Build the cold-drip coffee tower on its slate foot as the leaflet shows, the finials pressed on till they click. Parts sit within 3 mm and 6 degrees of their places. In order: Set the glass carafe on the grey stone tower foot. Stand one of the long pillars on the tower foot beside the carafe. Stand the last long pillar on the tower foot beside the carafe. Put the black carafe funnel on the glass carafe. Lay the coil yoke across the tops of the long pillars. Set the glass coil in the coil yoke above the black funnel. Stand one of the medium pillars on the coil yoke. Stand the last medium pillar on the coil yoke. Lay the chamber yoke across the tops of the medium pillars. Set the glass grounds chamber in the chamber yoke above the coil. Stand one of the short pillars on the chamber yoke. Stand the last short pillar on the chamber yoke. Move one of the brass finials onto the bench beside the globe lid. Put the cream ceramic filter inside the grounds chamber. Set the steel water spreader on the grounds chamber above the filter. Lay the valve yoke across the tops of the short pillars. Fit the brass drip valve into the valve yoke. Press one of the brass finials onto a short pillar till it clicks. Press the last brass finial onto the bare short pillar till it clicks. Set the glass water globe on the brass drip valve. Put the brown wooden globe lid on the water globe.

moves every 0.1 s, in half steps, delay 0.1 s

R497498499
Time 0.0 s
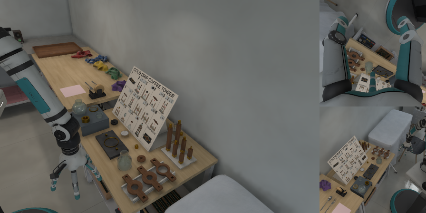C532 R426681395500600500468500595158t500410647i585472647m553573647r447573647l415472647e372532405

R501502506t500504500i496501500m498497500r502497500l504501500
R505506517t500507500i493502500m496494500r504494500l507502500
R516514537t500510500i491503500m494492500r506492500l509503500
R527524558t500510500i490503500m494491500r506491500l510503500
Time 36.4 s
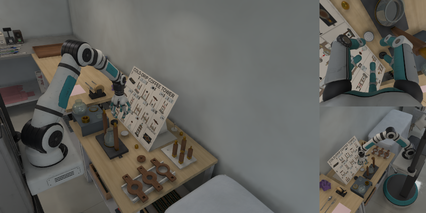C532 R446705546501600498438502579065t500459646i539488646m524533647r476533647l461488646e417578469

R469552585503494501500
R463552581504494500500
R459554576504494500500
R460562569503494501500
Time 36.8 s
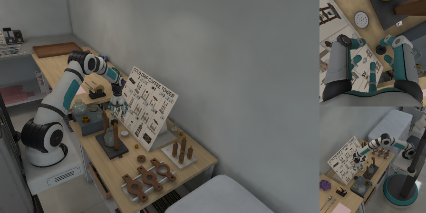C532 R439717564500600499435501576065t500459646i539488646m524533647r476533647l461488646e416593483

R465572561
R477580542
R484576524
R493556509
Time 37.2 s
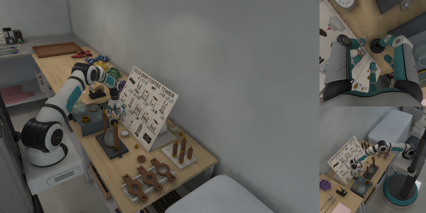C532 R432733576500600499433500574065t500459646i539488646m524533647r476533647l461488646e414612493

R498534501
R499514498
hold
hold
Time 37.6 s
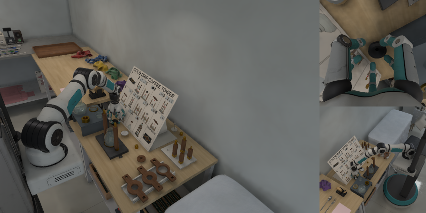C532 R432740577500600500433500574065t500459646i539488646m524533647r476533647l461488646e414619495

hold
R501498497t500514500m507510500r497503500l508502501
hold
Rt500512500m507510500l508503500
Rm506507499l507502499
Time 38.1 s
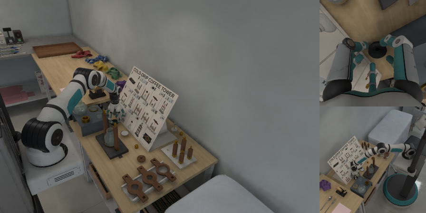C532 R432740577500600500433500574065t500471647i539488646m529540647r474535647l467489647e414619495

hold
hold
Rm501502500
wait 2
R498504496
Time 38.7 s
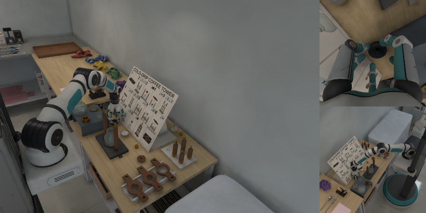C532 R432740577500600500433500574069t500474646i539488646m534546646r474536647l472491646e414619495

R500512496
R501520497
R501524497
R498522496
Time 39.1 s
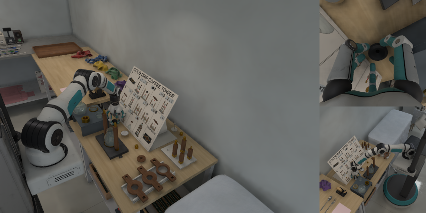C532 R432744577500600500433500574069t500474646i539488646m534546646r474536647l472491646e414621495

R499516498
R499506498
hold
hold
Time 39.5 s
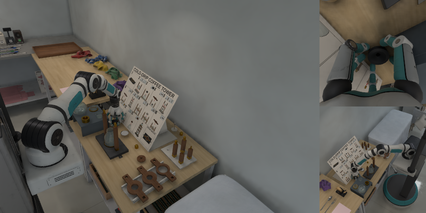C532 R432747577500600500433500574069t500474646i539488646m534546646r474536647l473491646e414624496

Rt500505501i497501501m496495500r503496500l503501500
hold
R499498498t500505501i497501501m496495500r503496500
Rt500506499i495501500m497495500r503496499l503501500
Rt500506499i495501499m497496500r503496499l503501500
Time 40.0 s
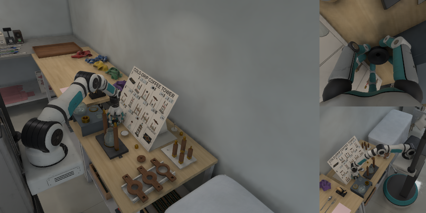C532 R432747577500600500433500574060t500478648i536488647m530542646r476532647l475492646e414624496

Ri495502499l503501500
Rt500506499i496502499m497495500r503497500l503501500
Rt500508498i495502500l503501500
Rt500509497m497494500r503497501l503501500
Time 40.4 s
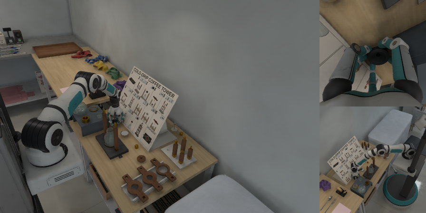C532 R432747577500600500433500574055t500482648i532490647m529541647r478530647l478493646e414624496

Rt500510495m497493499l503501500
Rt500509494i494501498r504495499
Rt500507495i493501497r505494498l502501500
hold
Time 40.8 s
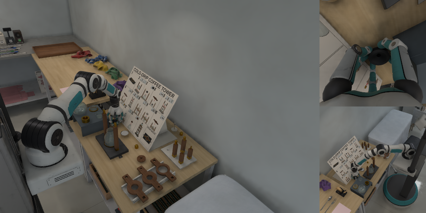C532 R432747577500600500433500574053t500485647i531490648m530542647r478530648l482494646e414624496

hold
R498496496
R500484496
R501468497
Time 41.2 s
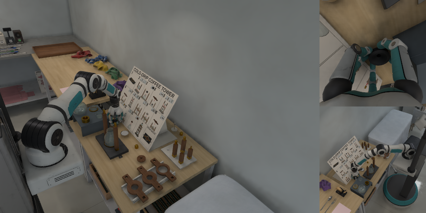C532 R432747577500600500433500574053t500485646i530490647m531541647r478530648l482494647e414624496

R503440492
R506416484
R515404468499506498500
R522404449499516498500
